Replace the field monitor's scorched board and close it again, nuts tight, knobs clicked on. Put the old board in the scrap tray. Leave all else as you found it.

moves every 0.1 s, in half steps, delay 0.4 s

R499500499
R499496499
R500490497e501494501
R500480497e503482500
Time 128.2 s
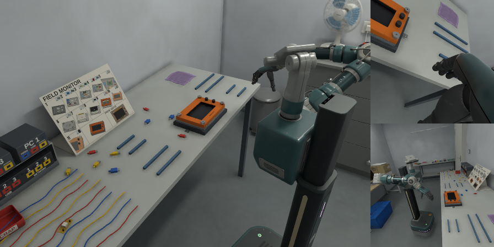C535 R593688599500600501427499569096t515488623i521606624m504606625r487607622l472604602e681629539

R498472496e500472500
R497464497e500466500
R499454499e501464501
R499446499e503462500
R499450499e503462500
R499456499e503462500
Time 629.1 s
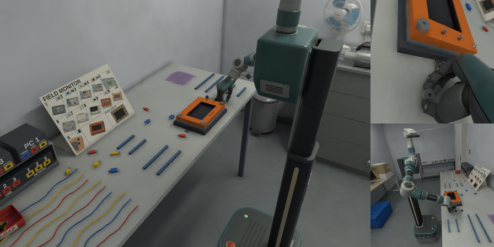C535 R548729632499600500413499450013t515532624i524560625m507561625r490540561l479539556e633641618

R494422497501444501500
R486414495500426500500
R467428491500416500500m499492496r499501499l500501498
R440452485499412499500
R420476480499414499500
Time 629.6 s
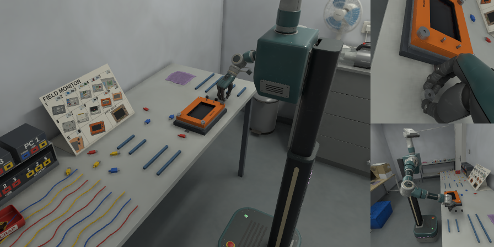C535 R548717632498600501432499427013t515532624i524560625m507561625r490541558l479540553e632638620

R407488479501418499500r500501499
R406494478501420499500
R406496475501422499500
R417502477501426499500
R437514482500434500500
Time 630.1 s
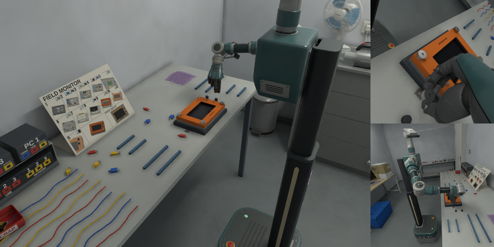C535 R530709628498600499501499400013t515532624i524560625m506561625r490542556l478541551e604649621

R460516490500452500500
R480512495501476501500
R493504496501492501500
hold
hold
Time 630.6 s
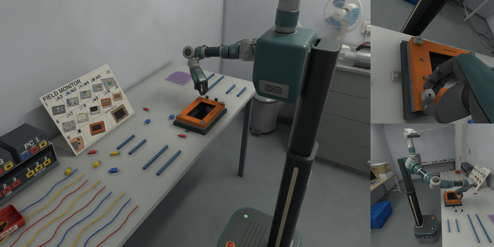C535 R513711624499600498554499416013t515532624i524560625m506561625r490542556l478541551e571649614

R500502497503500500500
R500504497
R503506497500500500500
R503506497
R503504497
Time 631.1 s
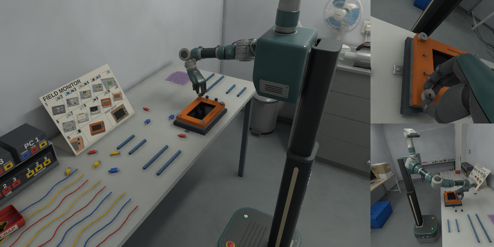C535 R512712624499600499556500417013t515532624i524560625m506561625r490542556l478541551e569649614

R501504496
R501506496
R500504497
R501502499
hold
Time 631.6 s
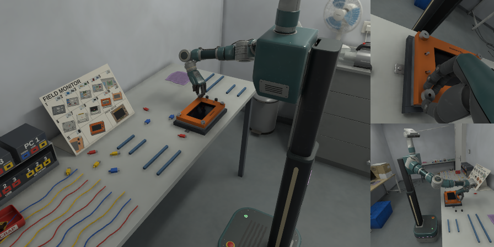C535 R512714624499600499556500417013t515532624i524560625m506561625r490542556l478541551e569649613

hold
R503500497500546500500e524502509
R503500497500590500500
R503500497501610501500
R503500497501614501500
R501500496499616501500
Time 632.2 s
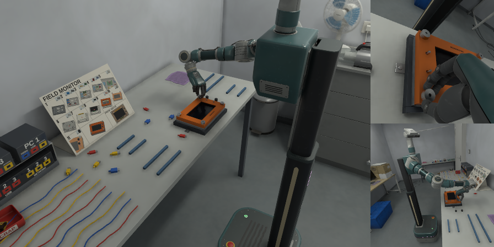C535 R512715624499600499553500415013t514531624i524560625m506561625r490542556l478541551e570650614

R500500497499614501500e612512506
R500500497501614501500
R501500499501614501500
R500500497500608503500t504516495m499491496r500501499e586506487
R498500496500600503500e564536464
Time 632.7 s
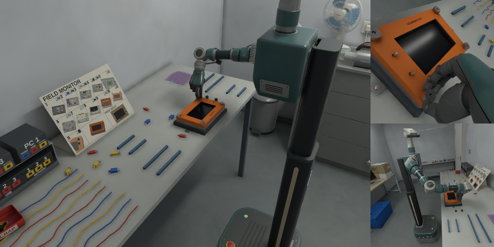C535 R513715624499600500448499414013t513532624i524559625m506561625r490542556l478541551e597655617

R500498497501596501500e546550453
R500500497501594501500
R500500497501594501500
R500498497501602501500
R500498497500610500500
